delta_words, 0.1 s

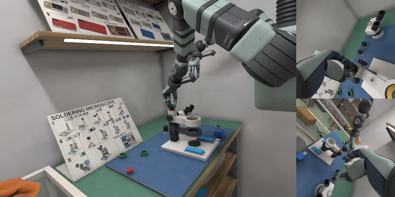R 267 76 975, 0 100 -1, -72 0 -70, 42, tips 13 12 104, 20 67 105, 6 67 105, -8 34 55. L 100 196 833, 1 100 -1, 50 -1 -87, 30, tips 13 -18 104, 20 -61 105, 6 -61 105, -8 -34 50. Base. Camera 420, -2 18 98, 99 11 0

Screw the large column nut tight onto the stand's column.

R right 0 close 1t500500500i500500500m500500500r500500500 L right 1 near 1 cw 27 close 15t501485496i499508499m500509497r500500499 B500500500
